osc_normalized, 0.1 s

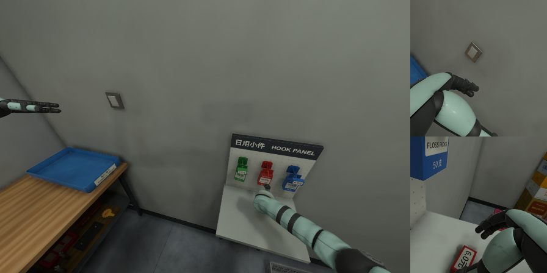R 517 -247 56, 46 -12 -88, -25 -97 0, 60, tips 12 3 105, 18 76 105, 3 75 105. L 279 466 624, 67 -70 -26, -63 -72 30, 81, tips 13 10 103, 18 -89 104, 3 -89 105. Base. Camera 82 25 750, 80 21 -57, 26 -97 0

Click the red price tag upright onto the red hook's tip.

[0.005, 0.000, -0.025, 0.000, 0.000, 0.000, -0.49, 0.000, 0.000, 0.000, 0.000, 0.000, 0.000, 0.000, 0.000, 0.000, 0.000, 0.000, 0.000, 0.000, 0.000, 0.000, -1.00, 0.000, 0.000, 0.000, 0.000, 0.000, 0.000, 0.000, 0.000, 0.000, 0.000, 0.000, 0.000]
